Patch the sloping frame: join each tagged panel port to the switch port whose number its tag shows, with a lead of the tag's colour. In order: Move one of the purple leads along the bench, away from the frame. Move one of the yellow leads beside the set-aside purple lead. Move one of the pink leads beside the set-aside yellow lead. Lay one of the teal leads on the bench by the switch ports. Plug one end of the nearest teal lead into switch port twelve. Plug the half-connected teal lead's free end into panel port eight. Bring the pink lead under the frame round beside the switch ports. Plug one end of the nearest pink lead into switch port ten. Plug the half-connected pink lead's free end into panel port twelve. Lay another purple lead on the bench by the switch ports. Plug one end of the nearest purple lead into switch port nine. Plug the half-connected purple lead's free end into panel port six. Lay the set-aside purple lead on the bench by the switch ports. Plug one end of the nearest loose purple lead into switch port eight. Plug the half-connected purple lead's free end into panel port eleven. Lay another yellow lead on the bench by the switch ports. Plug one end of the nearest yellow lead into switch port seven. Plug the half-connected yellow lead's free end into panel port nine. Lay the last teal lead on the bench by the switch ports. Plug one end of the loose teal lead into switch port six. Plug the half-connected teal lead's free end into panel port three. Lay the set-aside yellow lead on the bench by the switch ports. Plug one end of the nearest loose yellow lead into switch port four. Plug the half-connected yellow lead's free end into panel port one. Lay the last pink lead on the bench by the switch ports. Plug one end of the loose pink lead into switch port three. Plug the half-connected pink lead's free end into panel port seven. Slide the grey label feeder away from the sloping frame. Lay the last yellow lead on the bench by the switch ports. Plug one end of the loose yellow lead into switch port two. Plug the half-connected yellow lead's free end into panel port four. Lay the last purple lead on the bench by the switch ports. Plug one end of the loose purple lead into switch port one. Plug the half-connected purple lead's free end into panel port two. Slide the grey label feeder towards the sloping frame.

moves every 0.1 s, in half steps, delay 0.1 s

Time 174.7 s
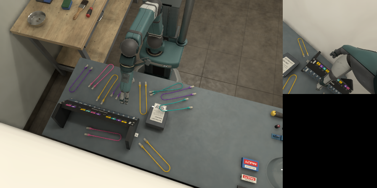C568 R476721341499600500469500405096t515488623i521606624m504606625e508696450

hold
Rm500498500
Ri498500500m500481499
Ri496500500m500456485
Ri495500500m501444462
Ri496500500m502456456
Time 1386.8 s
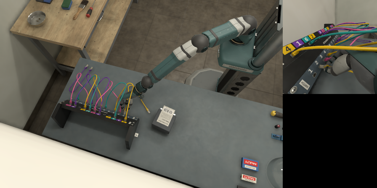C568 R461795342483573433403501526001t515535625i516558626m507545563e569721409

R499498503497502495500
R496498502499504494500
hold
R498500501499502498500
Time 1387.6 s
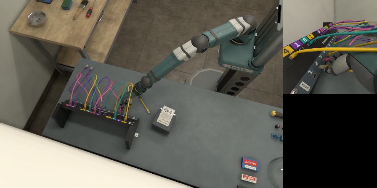C568 R461795342484573433404505528001t515535625i516558626m507545564e569722409

Rt501512497i501490497
Rt501513496i501488496
Rt502515495i502486495
Rt502517495i503484494
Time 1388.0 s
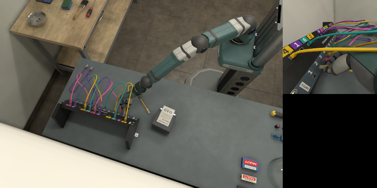C568 R461795342484573433404506528001t514535625i516558626m507545563e569723409

Rt502518494i503483493
Rt502519494i503482493
hold
hold
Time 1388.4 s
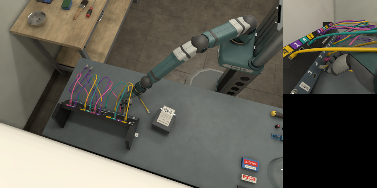C568 R461795342484573433404506528001t514535625i516557626m507545563e569723409

R498502496
hold
R500504496
R501504493
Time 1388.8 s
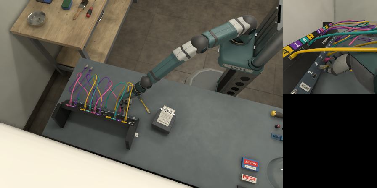C568 R460795342484573433404506528001t513535625i516557626m507545563e569723409

hold
R501504493
hold
R503504492
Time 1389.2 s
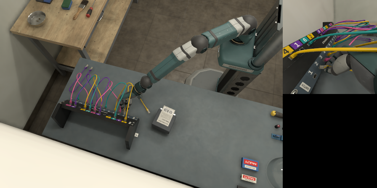C568 R461795342484572433404506528001t512535625i516557626m507545563e569723409

hold
R503504492
R503504492
hold
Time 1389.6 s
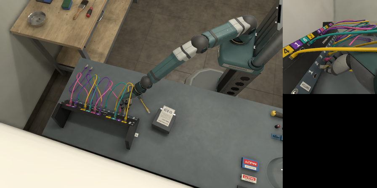C568 R461795342485572433404506528001t512536625i516557626m507545563e569723409

hold
hold
R502502495502498499500
R500502496503498496500
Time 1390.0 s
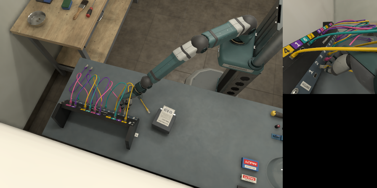C568 R461795342485572433404506528001t512536625i516557626m507545563e569723409

R500502496502500495500
R500500496504498494500
R500500496507498492500
R499500494507496492500
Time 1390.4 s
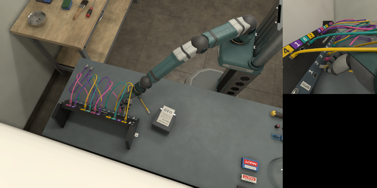C568 R461795342487574434404508528001t513535625i516557626m507545563e569724409

R499500494507496492500
R501498493507496492500
R501500493
R501500493503498496500
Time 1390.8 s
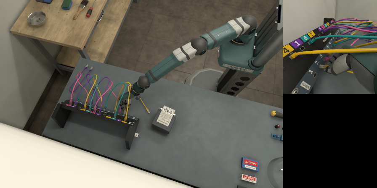C568 R461795342492578438404512527001t513535625i516557626m507545563e569728409

hold
R502502495
hold
hold
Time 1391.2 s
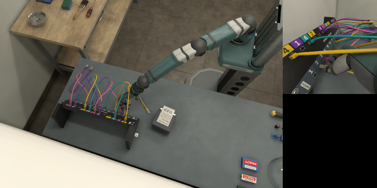C568 R461795342494579439404513526001t513535625i516557626m507545563e569730409

R504502494496502502500
R504502494493504503500
R504502494490506502500
R504502494488506503500
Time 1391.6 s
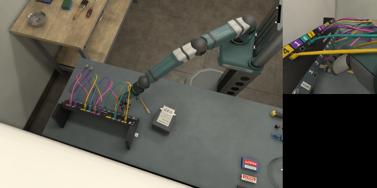C568 R461795342492578437405512527001t513535625i516557626m507545563e569727409

R506502495489506505500
R506500495489506505500
R504500494490506502500
R504500494490504502500
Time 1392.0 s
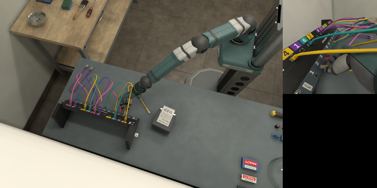C568 R461795342486572432406512531001t513535625i516557626m507545563e569723409

hold
R502500495496500502500
R502502495498500501500
hold
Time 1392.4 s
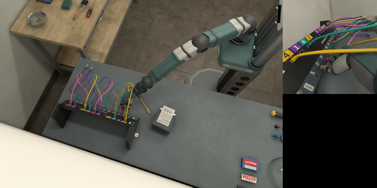C568 R462794342484568429406512533001t513535625i516557626m507545563e569721409

hold
hold
hold
R501500497502500499500
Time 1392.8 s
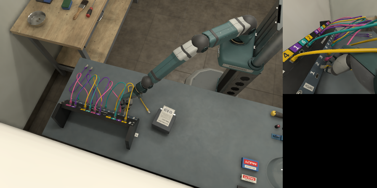C568 R462795342483568429406512533001t513535625i516557626m507545563e569721409

R499498498503498496500
R499498498506498495500
R499496498508496494500
R496496497508496494500
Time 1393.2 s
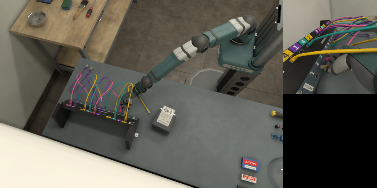C568 R462794342485570430406513533001t513535625i516557626m507545563e569722409

R496496497506496495500
R498498496506496495500t503518494i503484494
Rt503519493i503482493
R500500496
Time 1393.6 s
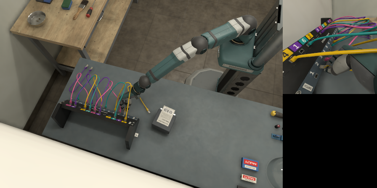C568 R461794342490574434406515531001t513535625i516557626m507545563e569725409

R501502493
R501502493501500497500
R501502493
hold
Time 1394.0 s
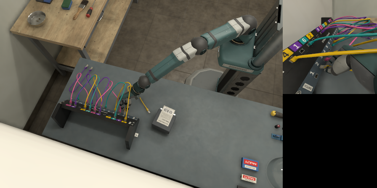C568 R461794342490575434406515531001t513535625i516557626m507545563e569727409

R501502493
hold
hold
R500502496
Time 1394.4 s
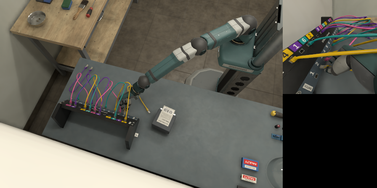C568 R461794342491575435406516531001t513535625i516557626m507545563e569728409

R501500497
R500500500
R501500502
R501500502
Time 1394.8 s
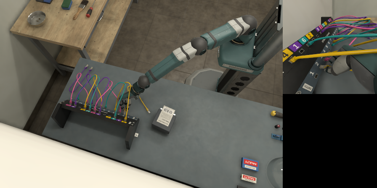C568 R461794342491575435406516531001t513535625i516557626m507545563e569727409

R501498502t504517494i503484494
R501500502t503512497i502489497
R501500502t502511497i501491497
R499500503
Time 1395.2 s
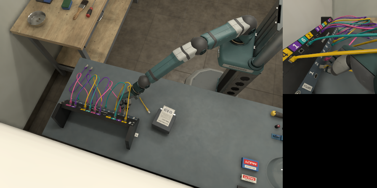C568 R461794342491575435406516531001t514535625i516557626m507545563e569726409

Rm500500501
R501500502i502490497
Rt502513496i502488496
Rt502515496i502487496
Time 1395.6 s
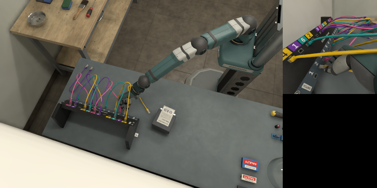C568 R461794342491575435406516531001t514535625i516558626m507545563e569726409

Rt502513496i502488496m500500499
R500498500t502511497i502490497
hold
R501500502m500500501
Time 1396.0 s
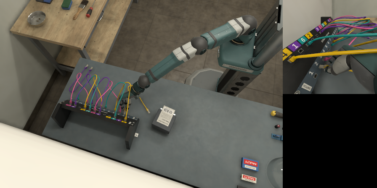C568 R461794342491575435406516531001t514535625i517558626m507545563e569726409

R501502502
R499504503
hold
R499504503
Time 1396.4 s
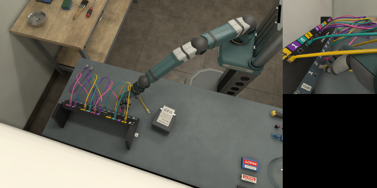C568 R461795343491575435406515531001t514535625i517558626m507545564e569726409

R500504500
Rt502512496i501489496
Rt502514496i501487496m500500499
Rt502515495i501486495
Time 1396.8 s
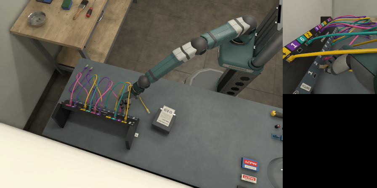C568 R461795343491575435406515531001t514535625i517557626m507545564e569727409

Rt502517494i502484494
Rt503519494i503483493
Rt502520493i503482493
hold
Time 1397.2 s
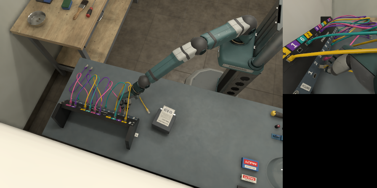C568 R461795343491575435406515531001t514535625i516557626m507545563e569727409

hold
Rt503520493
hold
R500502500
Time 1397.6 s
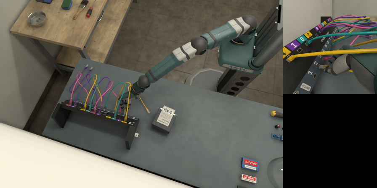C568 R461795343491575435406515531001t514535625i516557626m507545563e569727409

hold
R500504500
R499504498
R498504496
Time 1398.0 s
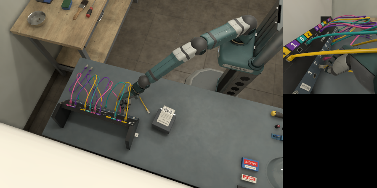C568 R461795343491575435406515531001t514535625i516557626m507545563e569727409

hold
hold
hold
hold
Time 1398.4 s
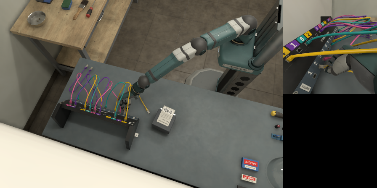C568 R461796343491575435406515531001t514535625i516557626m507545563e568728409

R500504496498500501500
R501504493
R503502492495502503500
R503502492491504504500
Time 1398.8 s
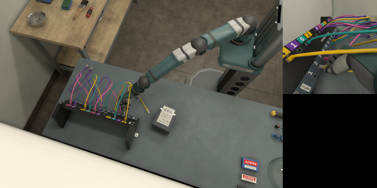C568 R461796342490575434406515531001t513535625i516557626m507545563e569728409

R506502493488506508500
R506502493486506509500
R506500493485506509500
R506500493485506509500
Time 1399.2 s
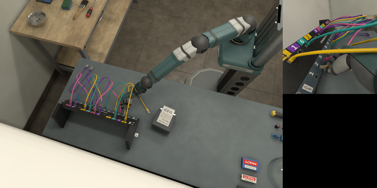C568 R461795342484569429407513534001t513535625i516557626m507545563e569723409

R506498493485504509500
R506498493486504509500
R504498494492502506500
hold
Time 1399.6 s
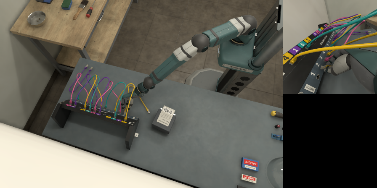C568 R462795341477559423407510536001t513535625i516557626m507545563e570720409

hold
hold
R501498493502498499500
R498496492
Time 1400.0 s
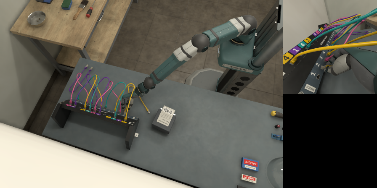C568 R462795341476559423407510536001t513535625i516557626m507545563e570720409

R498496492502498499500
R500496491
R500498491502498499500
R500496491502498499500
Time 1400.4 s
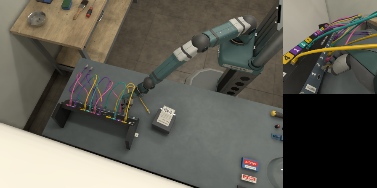C568 R462794341477561424407510536001t513535625i516557626m507545563e570721409

R500496491502498499500
hold
hold
hold
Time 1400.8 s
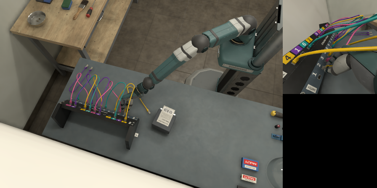C568 R461794340478562424407511535001t513535625i516557626m507545563e570721409

R499500494
hold
R501500493
R500502491
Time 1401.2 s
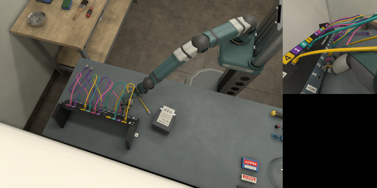C568 R461794340478562424407511535001t513535625i516557626m507545563e570721409

hold
hold
hold
R500500496t503518494i503484494m500500501
Rt502508497i501493497m500500502
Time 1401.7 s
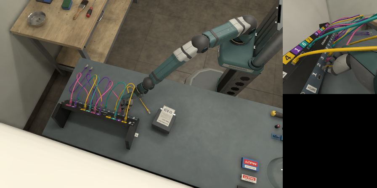C568 R461794340478562424407511535001t513535625i516557626m507545563e570722409

R500500496t502498499i500503499m500500506
Rt502495499i500506499m500499507
R502500499500500504500t502494500i499506499m499499506
R503500505499498507500i499506500m499500505
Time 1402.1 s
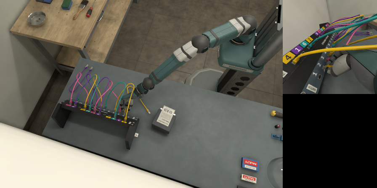C568 R461794340478562424407510535005t515533624i516561625m507544568e570721409

R503502507498498510500t500498500i499505500m499500505
R504502509499498512500m500500506
R501502513497500512500i499504500m500500506
R502504514497500512500m500500506
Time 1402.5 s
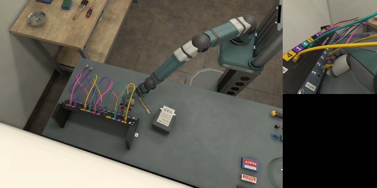C568 R462795341475560424406503533009t515530624i515564625m506543574e570720409

R503504512498500510500i499503501
R502502508
R501502502499500503500i500501501m500501500
Ri500499500
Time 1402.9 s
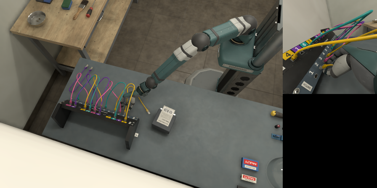C568 R462795343472557423406499534010t515530624i515567626m506543578e570719410

Ri500498500m500501499
Rt500504501i501494500m500500498
Ri501494500m500500497
Rt500504500i501493500
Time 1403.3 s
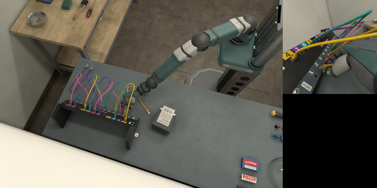C568 R462795343471557423406498533008t515531625i515564626m506544576e570719410

Rt500506500i501493500
Rt500506500i501494500
Rt500505500i501493500
Ri500498499
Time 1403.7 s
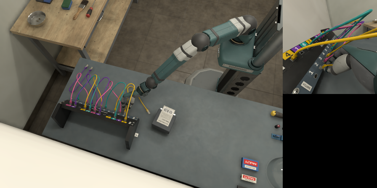C568 R462795343471557423406498533000t515537625i516557626m506544574e570719410

Rt500506498i500492498
Rt501511497i502487496m500500497
Rt501514496i502484495
Rm500500497
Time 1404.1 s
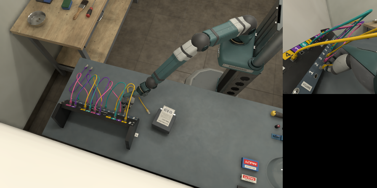C568 R462795343472557423406498533000t515538625i516556627m506544573e570719410

Rt501511496i502487495m500500497
Rt501510497i502488496m500500497
R500496496t501511496i502487495m500500497
R499494494t501508497i501490497m500500497
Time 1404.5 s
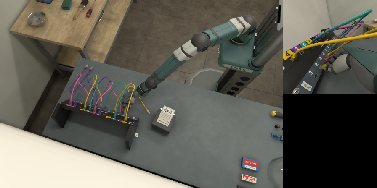C568 R462795343472557423406498533000t514538625i516555626m506544569e570719410

R500494491500498500500t502509497i502489497m500500497
R500496491t502511497i502488497m500500497
R498498492t502512497i502487496m500500497
R498502492t502514496i503486495
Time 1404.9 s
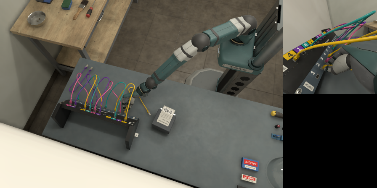C568 R462794342472557423406498533000t514537625i516554626m506544566e570719409

R498504492t502515495i502486495m500501498
R498502492t502516495
R498504490m500501499
R498506490
